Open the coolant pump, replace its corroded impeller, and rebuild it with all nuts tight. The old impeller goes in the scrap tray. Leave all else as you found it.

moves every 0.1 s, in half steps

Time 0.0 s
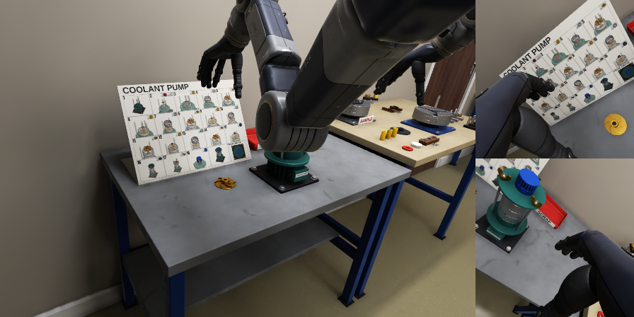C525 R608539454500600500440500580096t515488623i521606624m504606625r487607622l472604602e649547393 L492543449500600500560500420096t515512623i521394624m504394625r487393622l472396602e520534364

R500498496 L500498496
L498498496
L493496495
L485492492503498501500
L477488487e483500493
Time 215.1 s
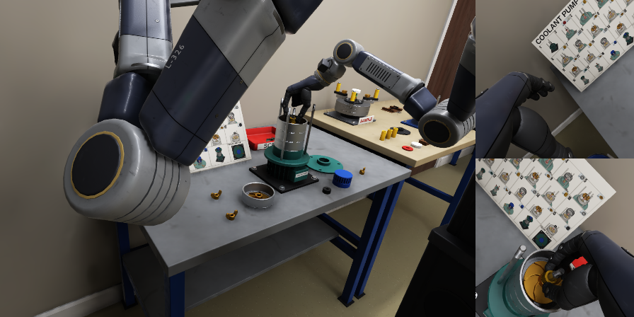C525 R546568481494600492418499557012t515532624i524560625m507558625r490543555l478542551e623545420 L456537401500600500541500409096t515512623i521394624m504394625r487393622l472396602e474536319

hold
R502500499
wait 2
Rt500506499i500497499m500497499
Rt500501500i500499500m500499500
Rt500499500i500502500m500502500
Rt500498500i500503500m500503500
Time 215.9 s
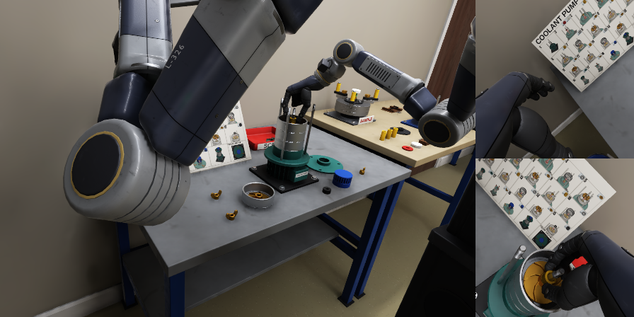C525 R546568481494600492418500557016t515530624i524561625m507560625r490543555l478542551e622545420 L456537401500600500541500409096t515512623i521394624m504394625r487393622l472396602e474536319

Rt500497500i500504500m500504500
Rt500495500i500506500m500507500r500499502l500499501
Rt500497500m500506500r500498506l501497503
Rr500499504l501498505
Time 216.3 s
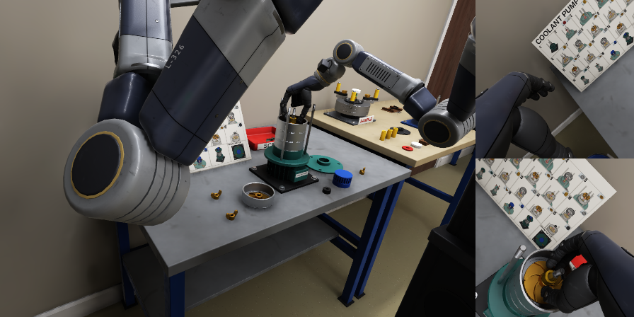C525 R546568481494600492418500557026t515526624i524567625m507567625r490541559l479540553e623545420 L456537401500600500541500409096t515512623i521394624m504394625r487393622l472396602e474536319

Rr500497504
Rr500499505l500500502
R502484499t500493500i500508500m500508500l500500503
R502456499t500484500i500516500m500516500r500501503
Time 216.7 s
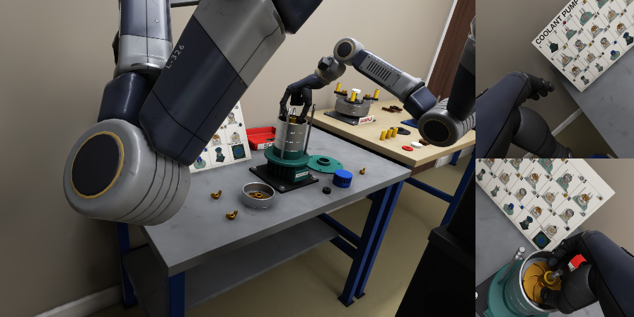C525 R546566480494600492418500557035t515522624i524572625m507571625r490540565l478539557e623545421 L456537401500600500541500409096t515512623i521394624m504394625r487393622l472396602e474536319

R502436499t500477500i500522500m499525500r500500502
R503430501t500474500i500525500m499534498l500500502
R497434490t501477498i500522499m499532497e502476539
R486436473500498500500m500519498e500476534
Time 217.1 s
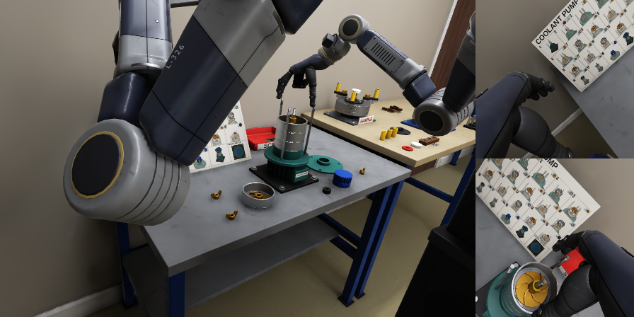C525 R545551479494600492418499557096t515491624i524603625m506611624r490540566l478539559e623541428 L456537401500600500541500409096t515512623i521394624m504394625r487393622l472396602e474537319

R471452448502496499500m500502501
R457478421504494498500m500494502
R447496406503494496500
R445500402501494497500
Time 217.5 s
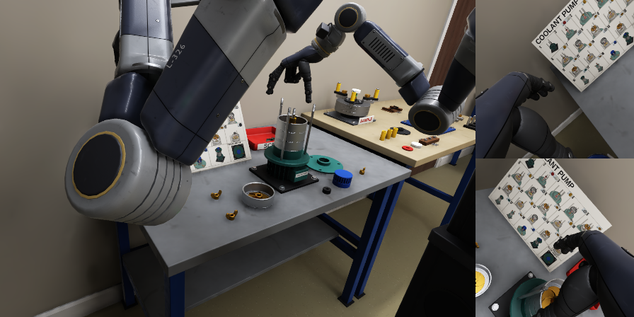C525 R535547462496600494416500554096t515488623i524606624m506607625r490540566l478539560e619541429 L456537401500600500541500409096t515512623i521394624m504394625r487393622l472396602e474536319

R447512406502494499500
R451530413502496499500
R460554426502494499500e489522465
R472580445504494498500e503528449
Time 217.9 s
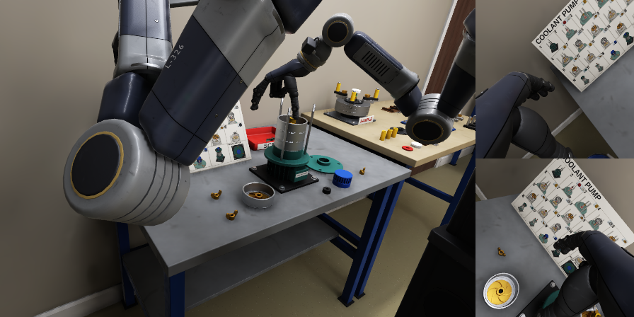C525 R525556445498600496414500550096t515488623i524606624m506607625r490540566l478539560e614545423 L456537401500600500541500409096t515512623i521394624m504394625r487393622l472396602e474536319

R481596463504494498500e510530432
R490604476503494501500e513528424
R494608485503496501500
R498608492504496498500
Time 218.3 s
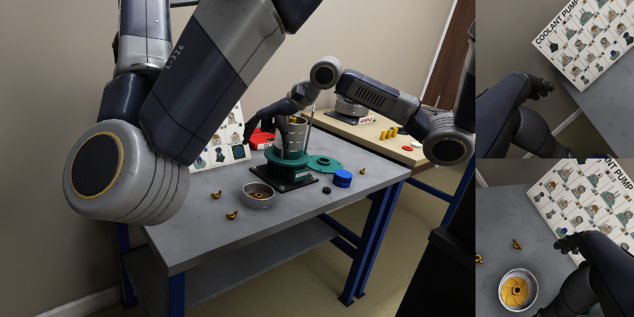C525 R522579440499600498412500547096t515488623i524606624m506607625r490540566l478539560e617551408 L456537401500600500541500409096t515512623i521394624m504394625r487393622l472396602e474536319

R500608496504494498500
R501608497504494500500
R502590499503496501500
R504558498
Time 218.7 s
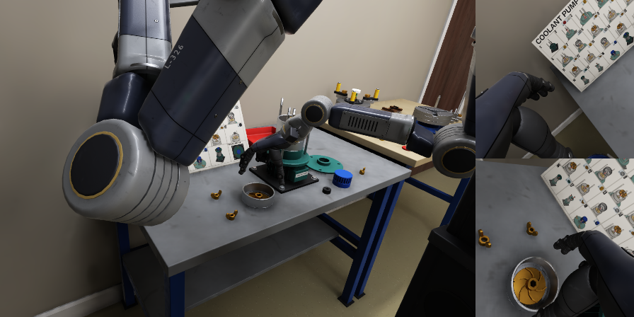C525 R522601440500600499410500544096t515488623i524606624m506607625r490540566l478539560e617553397 L456537401500600500541500409096t515512623i521394624m504394625r487393622l472396602e474536319

R504530500502498499500
hold
hold
hold
R502498499
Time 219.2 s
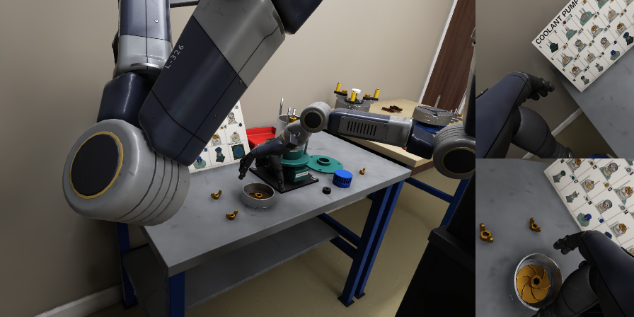C525 R522603440500600500410500543096t515488623i524606624m506607625r490540566l478539560e616553397 L456537401500600500541500409096t515512623i521394624m504394625r487393622l472396602e474536319

hold
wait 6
R499522498501502502500
R497546499
R499546498
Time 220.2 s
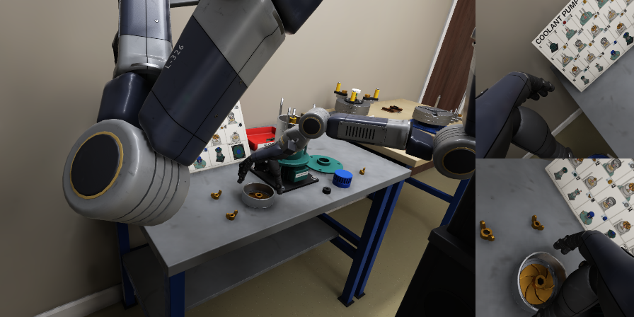C525 R522608440500600500410500544096t515488623i524606624m506607625r490540566l478539560e616553397 L456537401500600500541500409096t515512623i521394624m504394625r487393622l472396602e474536319

R500534500
R502518499e503498510
hold
hold
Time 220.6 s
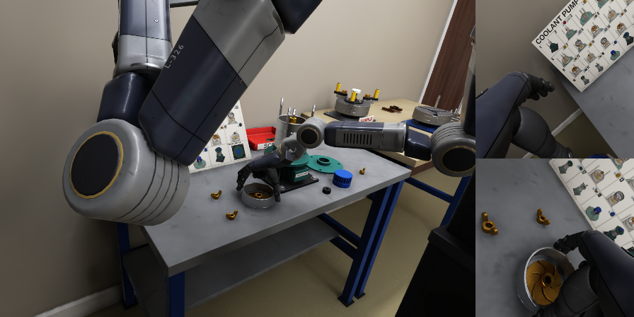C525 R521613440500600501410500544096t515488623i524606624m506607625r490540566l478539560e617553398 L456537401500600500541500409096t515512623i521394624m504394625r487393622l472396602e474536319

Rt500510502i500493501m500495500
Ri500492501m500488500
Rt499509501i500493500m500488500
Rt500511502i499495501m500497500
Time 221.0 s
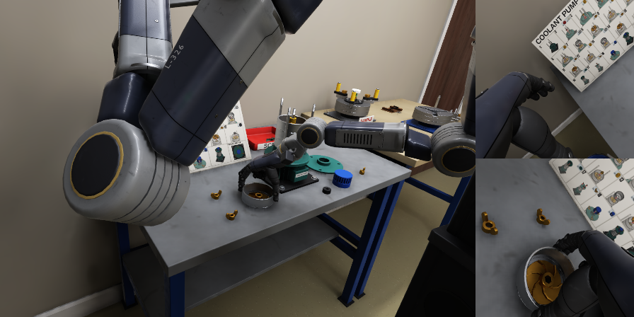C525 R521613440500600501410500544090t515494624i524599625m506599625r490540566l478539560e617553398 L456537401500600500541500409096t515512623i521394624m504394625r487393622l472396602e474536319

Rt501536501i499484503m500488501r500500498l501500498
Rt503559493i498472502m500476499r500500497
R502500499498500501500t504564488i498466501m500470497r500500497l501500497
Rt504562487i497464500m500468496r500500497
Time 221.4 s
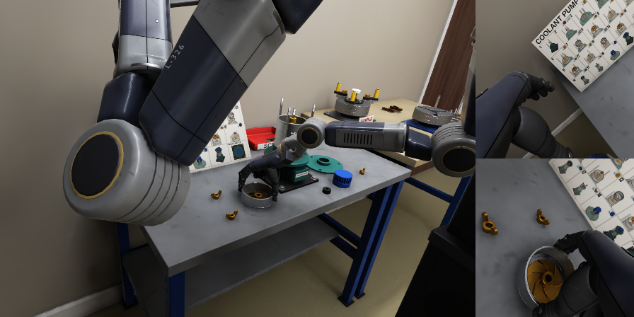C525 R521613440499600500410500544086t515498625i525600625m506600625r490540563l479539557e617553398 L456537401500600500541500409096t515512623i521394624m504394625r487393622l472396602e474536319

Rr500500497l501500498
Rt505561487r500500497l500500498
Rr500500497l500500498
R502494499
R502470499r500501497l500501498
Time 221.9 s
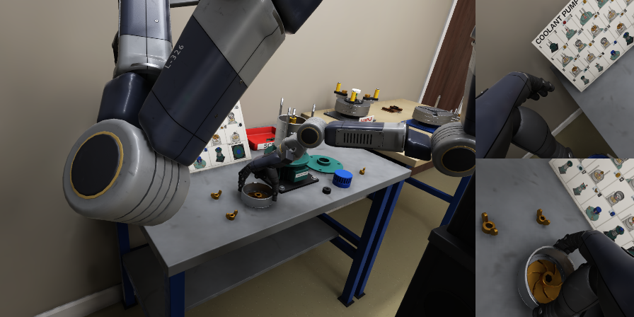C525 R521613440500600500410500544086t515498625i524599625m506599625r490540559l479539554e617553398 L456537401500600500541500409096t515512623i521394624m504394625r487393622l472396602e474536319

R502438499
R502412499
R504396498r499501499l500501498
R504390500
